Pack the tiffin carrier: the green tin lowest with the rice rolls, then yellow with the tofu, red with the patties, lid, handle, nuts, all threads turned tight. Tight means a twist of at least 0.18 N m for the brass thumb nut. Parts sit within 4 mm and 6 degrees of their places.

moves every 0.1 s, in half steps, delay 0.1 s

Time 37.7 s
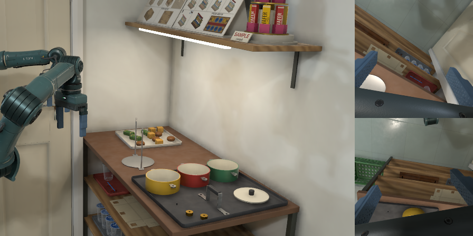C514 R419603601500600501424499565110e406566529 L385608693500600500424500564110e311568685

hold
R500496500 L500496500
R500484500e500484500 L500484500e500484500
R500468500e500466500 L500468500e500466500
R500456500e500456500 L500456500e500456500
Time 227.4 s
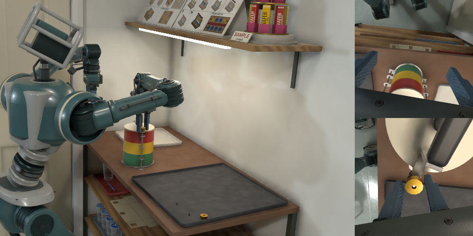C514 R471630708500600500549500587033e499576639 L416604705500600500465500594110e368567760

R500500500500388502500
R500500500498388500500
R500500500498386500500
R498500500498386501500
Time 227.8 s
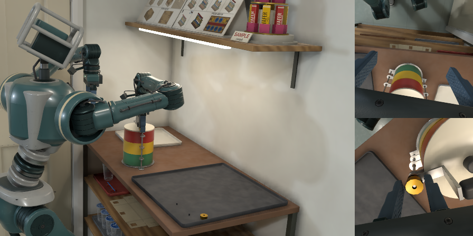C514 R471630708500600500469500595033e500578639 L416604705500600500465500594110e368567760

R500500500498388501500
R500500500500386500500e502510499
R500500500500386500500
R500500500500386500500
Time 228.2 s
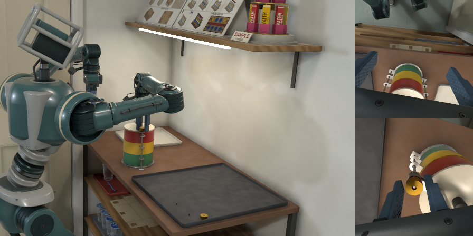C514 R471630708500600501409500541033e500581639 L416604705500600500465500594110e368567760

R500500500498394500500
R500500500498434500500
R500500502500474500500
hold
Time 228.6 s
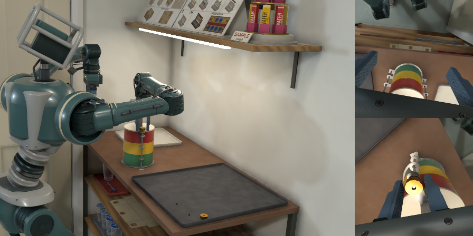C514 R471630708500600501400500491033e501583640 L416604705500600500465500594110e368567760

hold
R500500500500500500467
hold
hold
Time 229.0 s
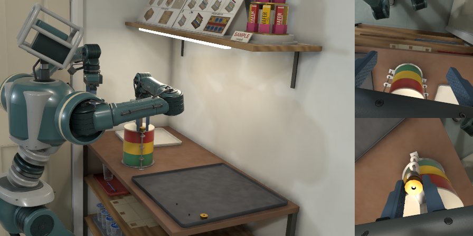C514 R471630708500600501400500490026e501583640 L416604705500600500465500594110e368567760

hold
R500500500500508500500
R500500500500548500500e498488500
R500500500500590500500
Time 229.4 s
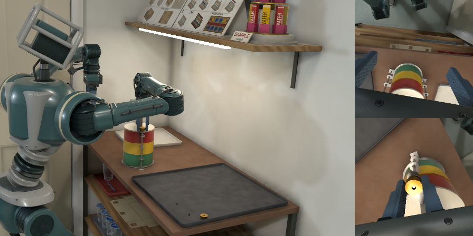C514 R471630708500600500400500505025e500582640 L416604705500600500465500594110e368567760

R500500500500610500500
R500500500502612500500
R500500500502612499500e499488498
R500500500502612499500
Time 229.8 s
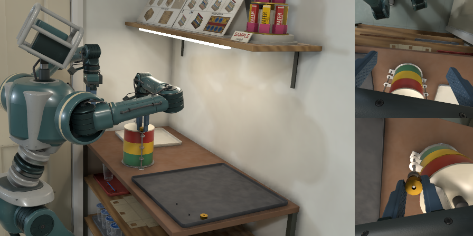C514 R471630708500600500435500576025e500580640 L416604705500600500465500594110e368567760

R500500498502612500500
R500500498502614500500e497482497
R500500498502614500500
R500500498500614498500
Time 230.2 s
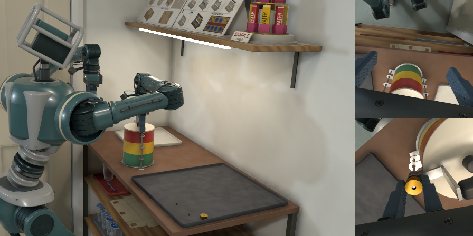C514 R471630708499600500513500599025e500577639 L416604705500600500465500594110e368567760

R500500498500612498500
R500500498502614499500
R500500498502614499500e495478497
R500500498502614499500
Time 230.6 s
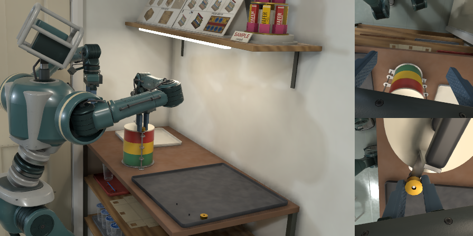C514 R471630708499600500582500557025e499574639 L416604705500600500465500594110e368567760

R500500498500614498500
R500500498500612498500
R500500498500612498500
R500500498500614498500e492478498
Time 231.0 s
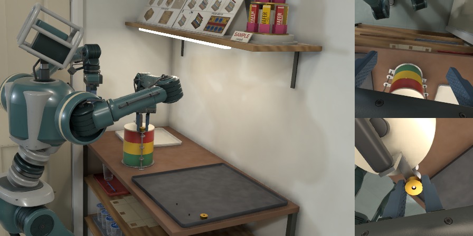C514 R471630708499600500597501477025e498571639 L416604705500600500465500594110e368567760

R500502498500614498500
R500502498500612498500
R501502496500614498500
R501502496500612498500e490474500
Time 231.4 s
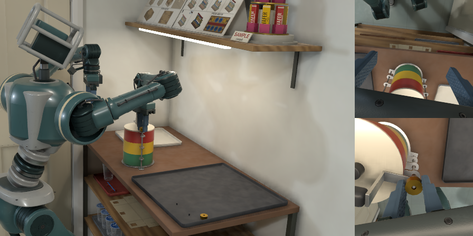C514 R471631708499600501548501412025e496566639 L416604705500600500465500594110e368567760

R501502496500612498500
R501502496500612498500
R501502496500614498500
R501502496500606500510e485476501
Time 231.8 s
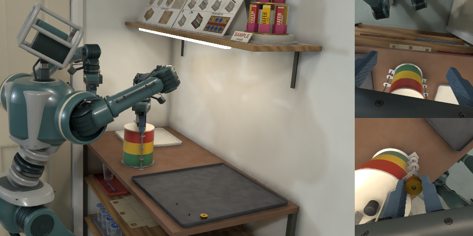C514 R471631708500600501467501406025e494561639 L416604705500600500465500594110e368567760

R501502496500566500508
R500500500500524498500
hold
R500498500500492500500
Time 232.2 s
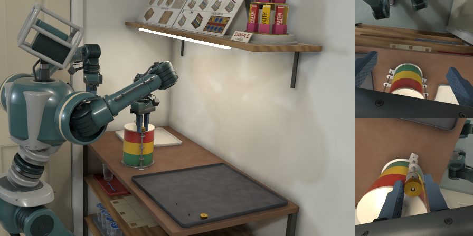C514 R471631708500600500441500419033e492559639 L416604705500600500465500594110e368567760

R502498500500454502500
R500500500500412502500
R500502502500390500500
R500500500500388500500
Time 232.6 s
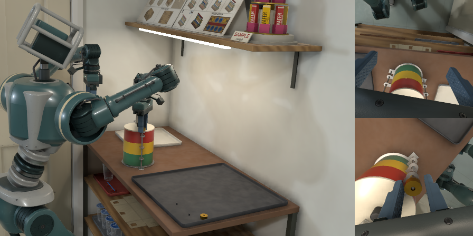C514 R471631708500600500490500400033e495563639 L416604705500600500465500594110e368567760

R500500500498386500500
R500500500498386501500
R500500502498386501500
R500500500500388500500e506514499
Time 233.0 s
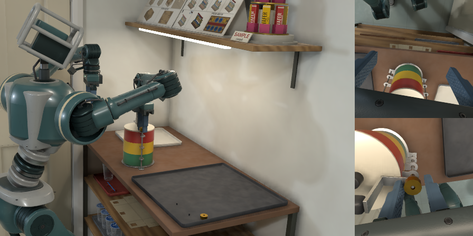C514 R471631708500600500568500426033e497568639 L416604705500600500465500594110e368567760

R500500500500388500500
R500500500500386502500
R500500500498386501500
R500500500498388500500
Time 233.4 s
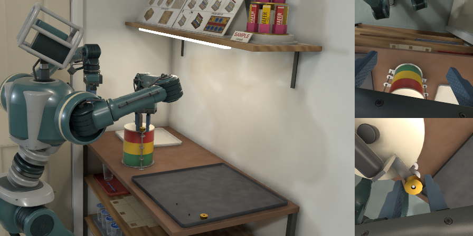C514 R471631708500600500600500500033e498572639 L416604705500600500465500594110e368567760

R500500502500386500500
R500500500498388501500e504512501
R500500500498386501500
R498500500500386500500
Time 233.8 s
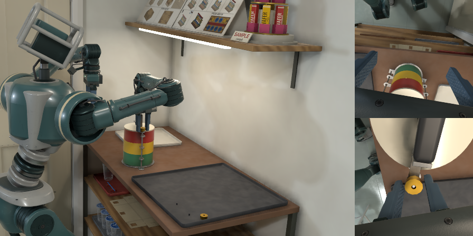C514 R471631708500600500567500575033e499575639 L416604705500600500465500594110e368567760

R500500500500386500500
R500500500498386501500
R500500500498386501500e502510500
R500500502498388500500
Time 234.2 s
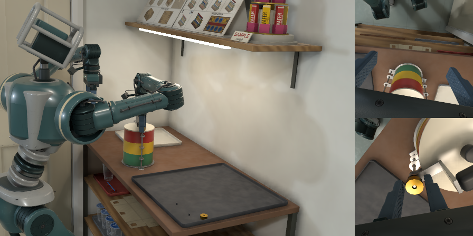C514 R471631708500600500489500599033e500578639 L416604705500600500465500594110e368567760

R500500500500388500500
R500500500500386502500
R500500500498386500500
R500500500498386500500e499504504
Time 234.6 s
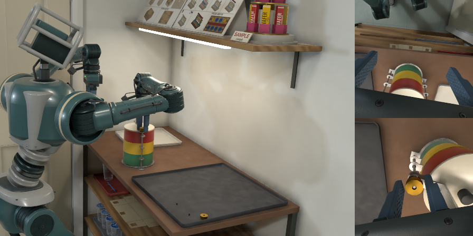C514 R471631708500600500419500558033e500581640 L416604705500600500465500594110e368567760

R498500500498388500500
R500500500500394500500
R500500500500432500500
hold
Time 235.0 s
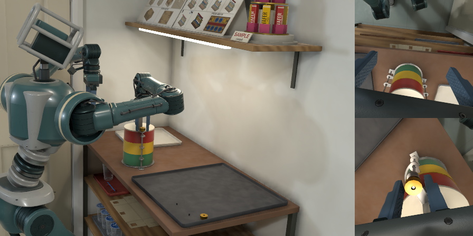C514 R471631708500600501400500492033e501582640 L416604705500600500465500594110e368567760

hold
hold
R501500502
R501498502500500500467
hold
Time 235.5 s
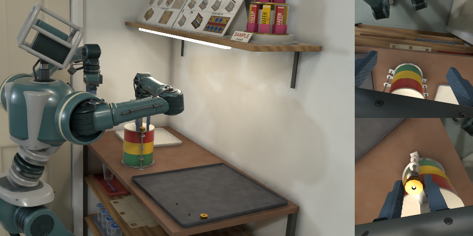C514 R471631708500600501400500491030e501582640 L416604705500600500465500594110e368567760

hold
hold
R500498500500508500500
R500498500500546500500
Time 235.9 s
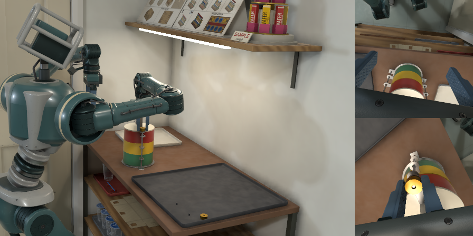C514 R471630708500600500400500493025e501582640 L416604705500600500465500594110e368567760

R500500500500588500500
R500500500502610500500e498488500
R500500500502614500500
R500500500502614499500
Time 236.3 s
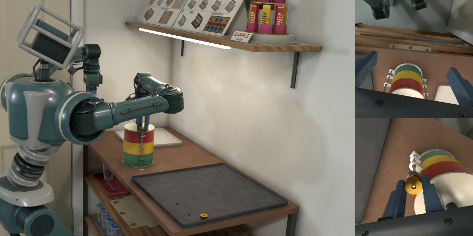C514 R471630708500600500421499561025e500580640 L416604705500600500465500594110e368567760

R500500500500612500500e496482499
R500500500500614500500
R500500500500612498500
R500500500502612499500
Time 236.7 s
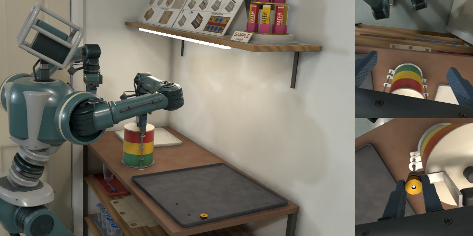C514 R471630708500600500492500600025e500577639 L416604705500600500465500594110e368567760

R500500500502612499500
R500500500502614499500
R500500500502614499500e496484499
R500500500502614499500
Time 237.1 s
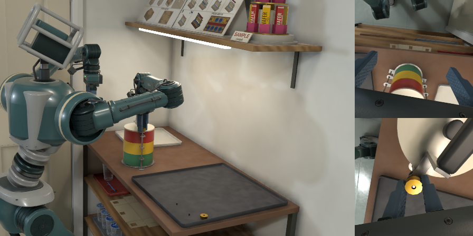C514 R471631708500600500569500573025e499575639 L416604705500600500465500594110e368567760

R502500500502614500500e494480499
R502500500502614499500
R502500500502612499500
R502500500500612498500
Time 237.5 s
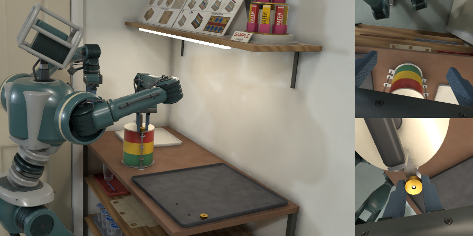C514 R471631708499600500600501498025e498571639 L416604705500600500465500594110e368567760

R502500500500614498500e492478500
R502500500500614498500
R502500500501614496500
R502500500501614496500
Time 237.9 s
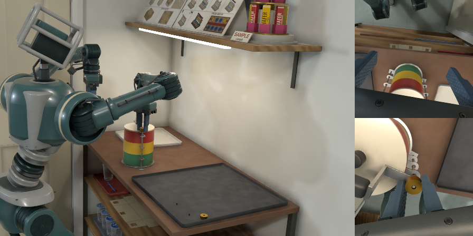C514 R471631708499600500565501424025e497567639 L416604705500600500465500594110e368567760

R502500500500606498500e490476500
R502500500500582498500
R502500499500556498500
R502500499500540498500
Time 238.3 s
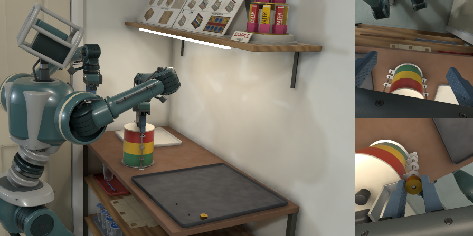C514 R471631708499600501509501400025e495564639 L416604705500600500465500594110e368567760

R502500499500538498500
R502500499500538500500
R502500499500542500500
R502502499500568498500
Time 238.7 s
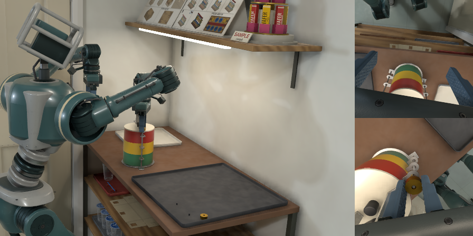C514 R471631708499600501480500402025e494562639 L416604705500600500465500594110e368567760

R502502499500588498510
R502502499500564500509
hold
hold
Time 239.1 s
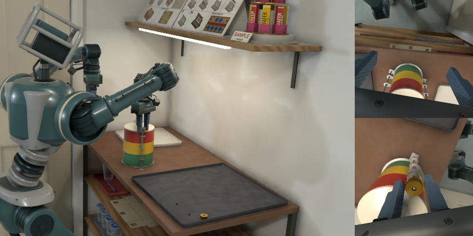C514 R471631708499600501440500420034e493560639 L416604705500600500465500594110e368567760

R500498500500492500500
R500500500500460500500
R500500500498424500500
R500500500498406500500e506514501
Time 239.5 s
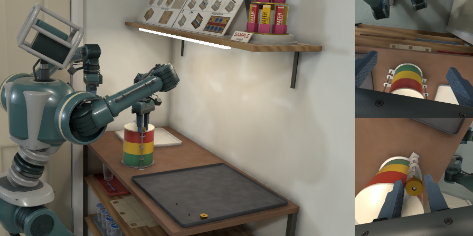C514 R471631708500600500466500406034e494562639 L416604705500600500465500594110e368567760

R500500502500402500500
R500500502500402502500
R500500500498402501500
R500500500498402500500
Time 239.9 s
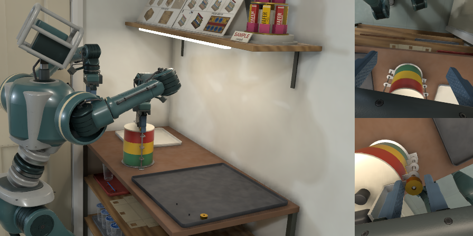C514 R471631708500600500537500407034e496566639 L416604705500600500465500594110e368567760

R498500500500402500500
R500500500500402502500
R500500500498402501500e504510501
R500500500500402500500
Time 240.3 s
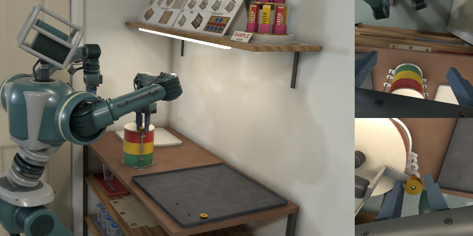C514 R471631708500600500589500455034e497569639 L416604705500600500465500594110e368567760

R500500500500402500500
R500500500498402501500
R500500500498408500500
R500500500500442500500
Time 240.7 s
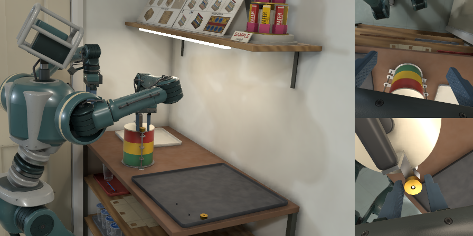C514 R471631708500600500597500524034e498573639 L416604705500600500465500594110e368567760

R500500500500478500500
hold
hold
R498500500
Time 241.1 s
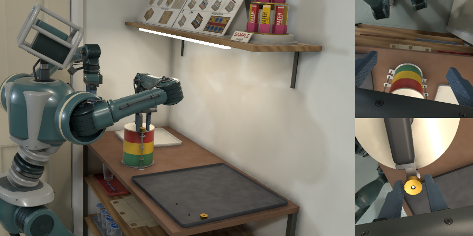C514 R471631708500600500594500533034e499573639 L416604705500600500465500594110e368567760

R498500500500500500467
hold
hold
hold
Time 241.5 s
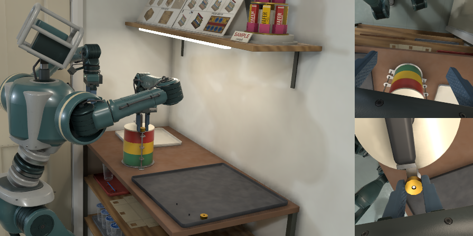C514 R471631708500600500594500534024e498573639 L416604705500600500465500594110e368567760

R500500500500508500500
R500500500502544500500
R500500500502582500500e497484497
R500500500502600500500
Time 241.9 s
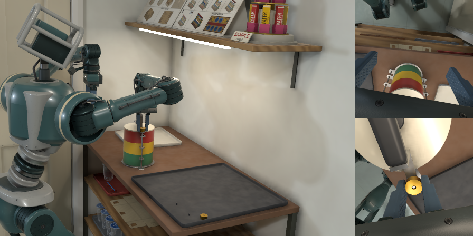C514 R471631708500600500600500503024e498572639 L416604705500600500465500594110e368567760

R500500500500604498500
R500500500500604498500
R500500500500604498500e492480498
R500500500500604498500
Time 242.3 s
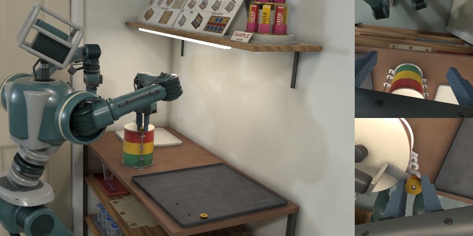C514 R471631708499600500574501433024e497568639 L416604705500600500465500594110e368567760

R500500500501604496500
R500502498501604496500
R500502498500602498500e490476500
R500502498500604498500
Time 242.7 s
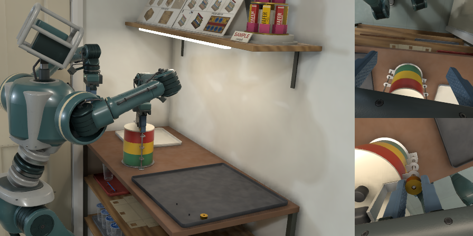C514 R471631708499600500506500400023e495564639 L416604705500600500465500594110e368567760

R500502498500596498510
R500502498500560500500
R500500500500524500500
hold
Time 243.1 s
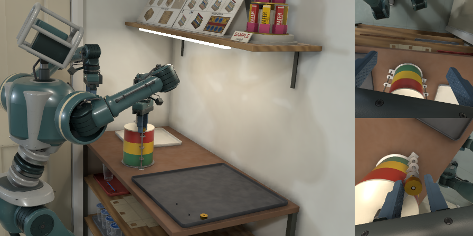C514 R471631708499600500461500408033e494561639 L416604705500600500465500594110e368567760

R500500500
hold
hold
R502470499500498500504
R506440493500494500500
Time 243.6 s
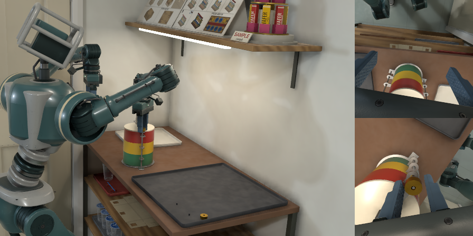C514 R471629708500600500461500408034e494561638 L416604705500600500465500594110e368567760

R517430473500482500500
R531444448500466500500
R544474428500454500500
R551508416498446500500
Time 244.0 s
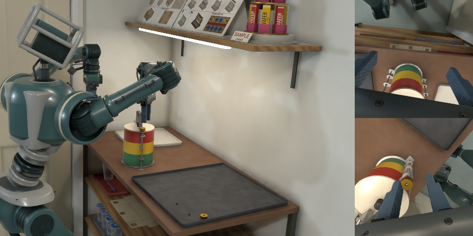C514 R477618698500600501482501402037e497559626 L416604705500600500465500594110e367567760

R552526412498442500500
R552532412498442501500e523536407
R552532412498442501500
R552532414498442500500
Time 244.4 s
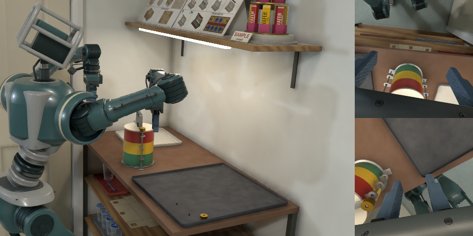C514 R488624679500600500525501403037e502567606 L416604705500600500465500594110e367567760

R552534412498442500500
R554534412498442500500
R554532412498442501500
R552532412498440501500
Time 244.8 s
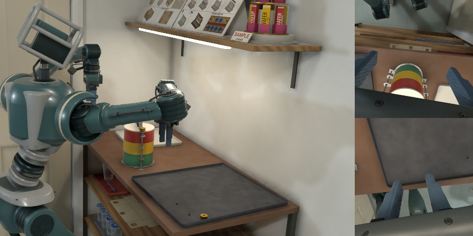C514 R499631660500600500563500423037e501579585 L416604705500600500465500594110e368567760

R552532412498442500500
R552532412498442500500
R552532412498442501500
R552532414498442501500
